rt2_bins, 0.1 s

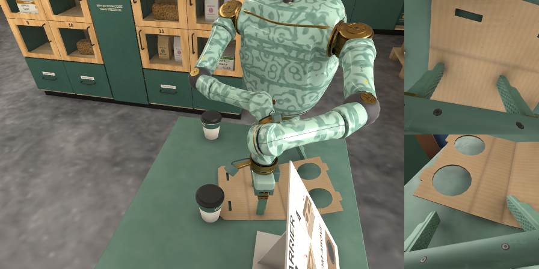R 465 240 18, 35 74 -57, 90 -43 -1, 110. L 638 237 15, 0 0 -100, -77 -63 0, 86. Base. Camera 1121 464 666, -58 -51 -63, -64 77 -3

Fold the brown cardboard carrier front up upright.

0 128 129 128 129 128 121 1 128 128 128 128 128 128 56 128 128 128
